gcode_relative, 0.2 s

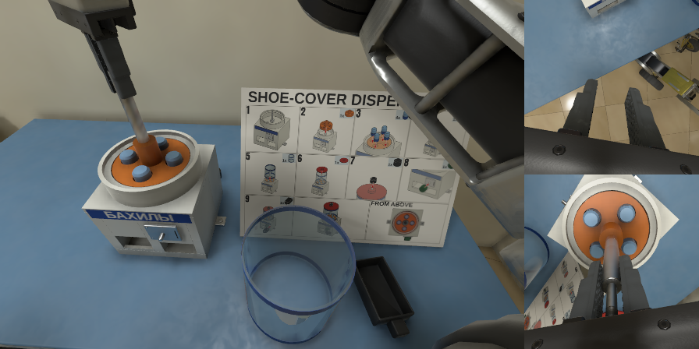R 488 43 315, 0 0 -100, 89 46 0, 17. L 340 218 332, 8 -15 -98, -89 -46 0, 30. Base. Head -20 44. Camera 117 -28 458, 67 -25 -70, -34 -94 0

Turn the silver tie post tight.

T1 G91 G1 X0.4 Y0.9 Z-0.1 A0.0 B0.0 C-22.6 S10.4
